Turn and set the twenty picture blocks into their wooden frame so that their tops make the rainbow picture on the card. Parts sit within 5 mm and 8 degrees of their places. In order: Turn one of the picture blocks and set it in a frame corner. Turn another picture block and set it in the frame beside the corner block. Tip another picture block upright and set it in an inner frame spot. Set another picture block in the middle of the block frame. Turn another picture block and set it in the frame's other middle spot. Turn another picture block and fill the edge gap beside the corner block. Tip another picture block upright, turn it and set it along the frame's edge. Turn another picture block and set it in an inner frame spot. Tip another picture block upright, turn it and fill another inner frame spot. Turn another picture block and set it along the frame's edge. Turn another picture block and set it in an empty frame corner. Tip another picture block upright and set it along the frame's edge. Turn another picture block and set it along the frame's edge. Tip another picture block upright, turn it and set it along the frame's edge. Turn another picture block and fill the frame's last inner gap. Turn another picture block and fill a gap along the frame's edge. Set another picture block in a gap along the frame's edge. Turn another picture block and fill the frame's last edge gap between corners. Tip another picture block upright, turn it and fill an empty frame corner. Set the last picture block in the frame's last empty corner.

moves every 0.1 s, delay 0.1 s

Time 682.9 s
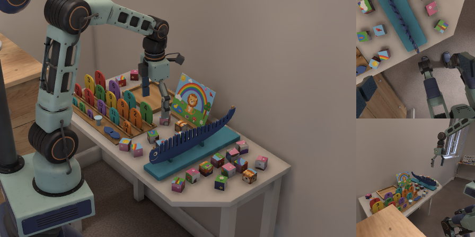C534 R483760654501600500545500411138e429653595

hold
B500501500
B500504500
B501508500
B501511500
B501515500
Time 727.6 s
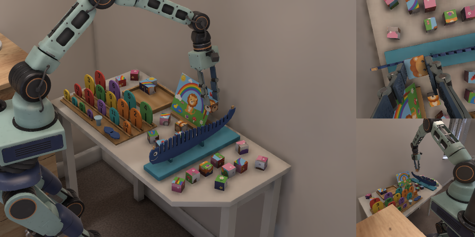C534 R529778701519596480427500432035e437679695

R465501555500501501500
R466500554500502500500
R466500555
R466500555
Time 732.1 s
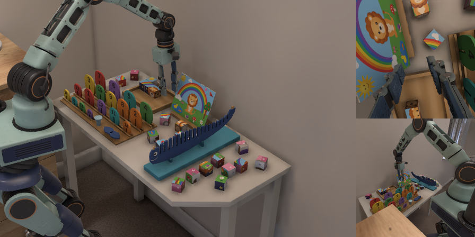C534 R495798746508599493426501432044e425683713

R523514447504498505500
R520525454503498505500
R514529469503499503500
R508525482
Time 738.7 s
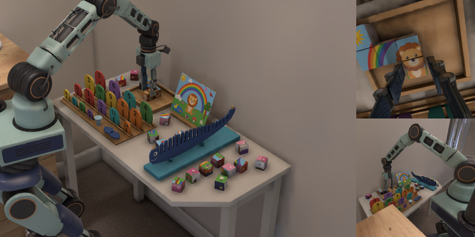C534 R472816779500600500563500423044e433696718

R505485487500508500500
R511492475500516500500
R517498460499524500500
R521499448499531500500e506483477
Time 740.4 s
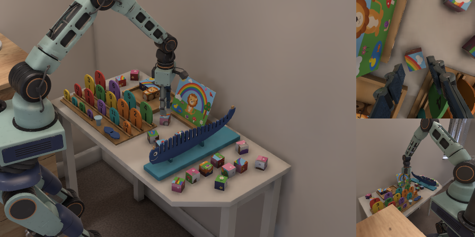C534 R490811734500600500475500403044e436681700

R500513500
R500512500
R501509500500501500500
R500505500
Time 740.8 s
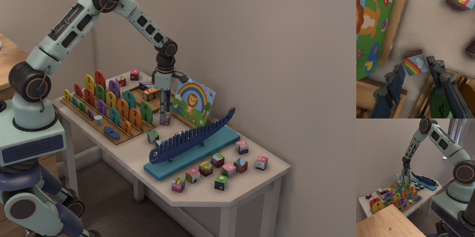C534 R490816734500600500475500403044e437684701

R500502500
hold
R500500500500500500481
hold
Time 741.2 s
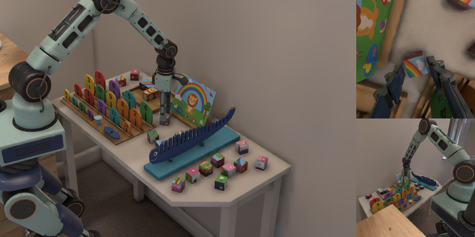C534 R490817734500600500474500403044e438685702

hold
hold
hold
hold
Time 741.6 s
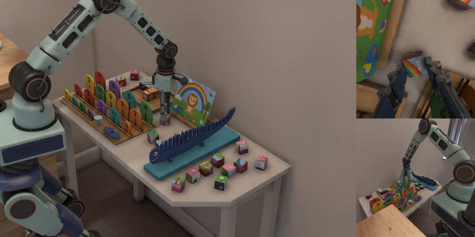C534 R490817734500600500474500403035e438685702

R500497502500497500500
R499494506500492500500
R498489515500482500500
R496485525500472500500
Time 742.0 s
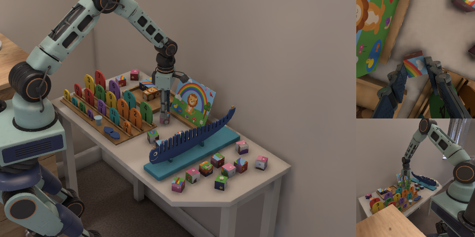C534 R489816736500600500482500402035e438684701

R495482532500464500500
R495482535501460500500
R495483537501458500500
R495486537500457501500
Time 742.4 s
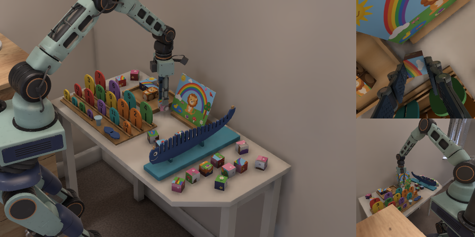C534 R487808750500600500537500407035e437684702

R495492536500457501500
R495497536501458500500
R494500536502458500500
R494500536501458500500
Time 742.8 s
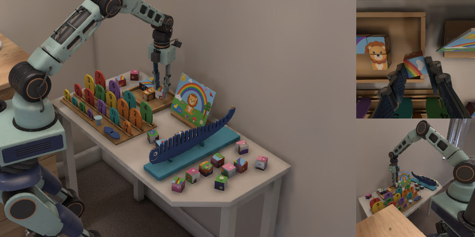C534 R485805766500600499585500448035e439689706

R495500537501457500500
R495500537501458500500
R494501537501458500500
R495501535501459500500
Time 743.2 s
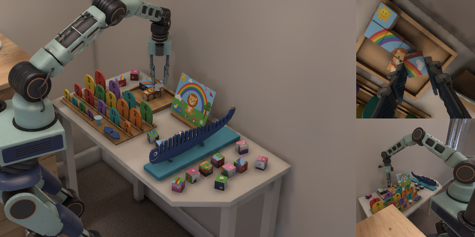C534 R483805782500600499600500509035e441699712

R495500533501461500500
R496500528501467500500
R497500519500478500500
R499500509500489499500
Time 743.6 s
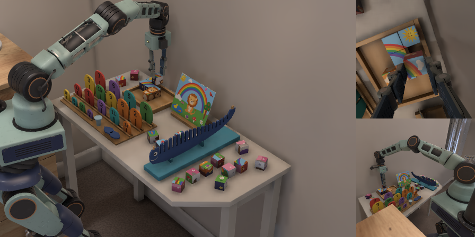C534 R481805795499600499581501559035e441711720

R500500503
R500500501501499500500
R500500500
hold
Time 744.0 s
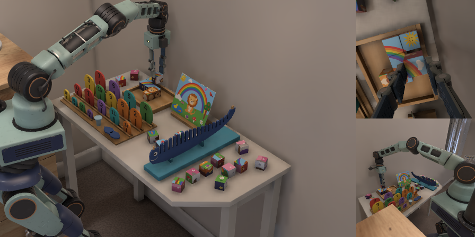C534 R480805797500600500577500563035e440714722

R500500500
R501505501
R501509501
R499512500
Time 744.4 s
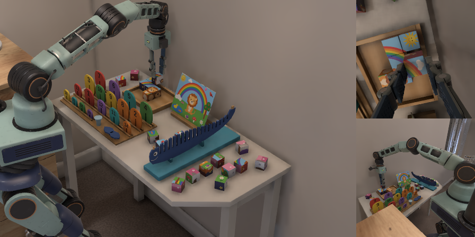C534 R481806797500600500577500563035e440714722

R497512498
R497512499
R498511500
R499511501
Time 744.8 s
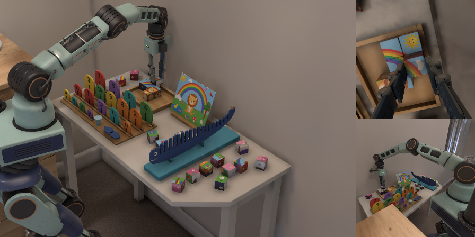C534 R480811797500600500577500563035e441716722

R499509500
R500505500
hold
hold
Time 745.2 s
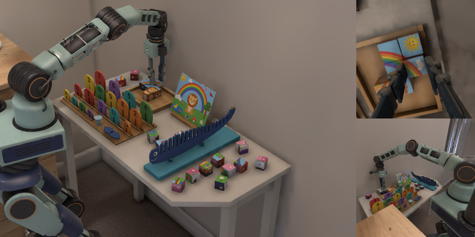C534 R480815797500600500577500563035e441718723

hold
R500500500500500500510
R500500500500500500509
hold
hold
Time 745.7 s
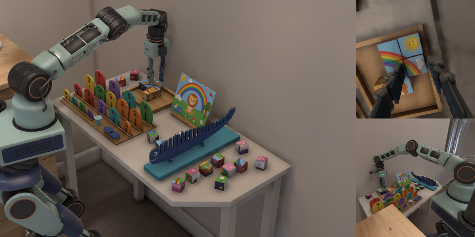C534 R480815797500600500577500563044e441718723

R500494498500501500500
R502485493500503500500
R507468480501507501500
R513451463502514501500
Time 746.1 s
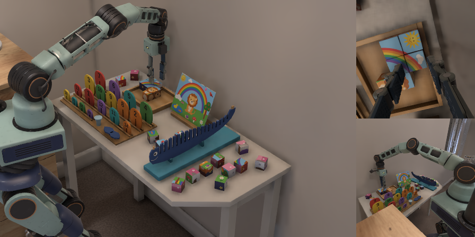C534 R480810795500600500579500561044e441715722

R518441449502520502500
R521442440502523502500
R523456437503524502500
R524476437503525502500e501467451
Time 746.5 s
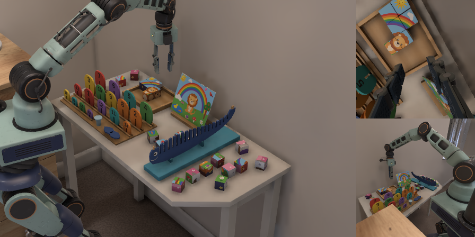C534 R488787772499600505594499535044e442691703

R527491439503525502500
R529499441503525501500
R531500444503524501500
R533500446503524500500
